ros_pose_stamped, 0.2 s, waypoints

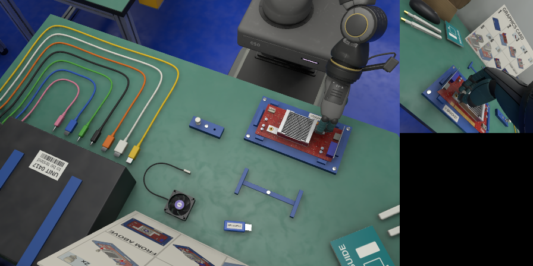R 424 199 49, 2 -4 -100, 100 -1 2, 4, tips 12 31 104, 20 46 105, 5 48 105. Base. Camera 845 165 801, -36 -24 -90, -41 91 -8
pose: {position: {x: 0.4239, y: 0.1989, z: 0.0487}, orientation: {x: 0.711, y: 0.702, z: -0.008, w: 0.021}}
gripper: {position: 0.0035}
thumb: {thumb_x: 0.0122, thumb_y: 0.0311, thumb_z: 0.1040}
index: {index_x: 0.0197, index_y: 0.0460, index_z: 0.1051}
middle: {middle_x: 0.0051, middle_y: 0.0485, middle_z: 0.1050}
base: {forward: 0.0000, left: 0.0000, turn_left: 0.000}

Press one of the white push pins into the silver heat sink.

pose: {position: {x: 0.4235, y: 0.1995, z: 0.0453}, orientation: {x: 0.708, y: 0.705, z: -0.009, w: 0.028}}
gripper: {position: 0.0000}
thumb: {thumb_x: 0.0141, thumb_y: 0.0450, thumb_z: 0.0990}
index: {index_x: 0.0180, index_y: 0.0388, index_z: 0.1027}
middle: {middle_x: 0.0049, middle_y: 0.0424, middle_z: 0.1021}
